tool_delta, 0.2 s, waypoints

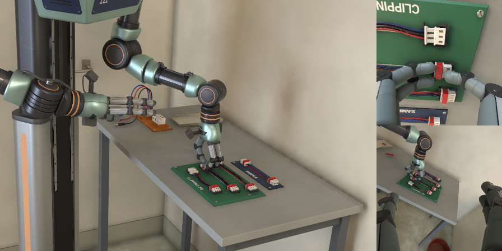R -109 456 1312, 78 29 56, 62 -45 -64, 126, tips 0 -75 146, 12 74 147, -12 74 147. L 101 715 1607, 0 100 0, -50 0 86, 14, tips 0 16 129, 12 -15 131, -12 -15 131. Base. Camera 736, 2 34 94, 100 -6 0

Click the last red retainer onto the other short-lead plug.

R500500500 L500501491t500499500i500501500m500501500 B500500500
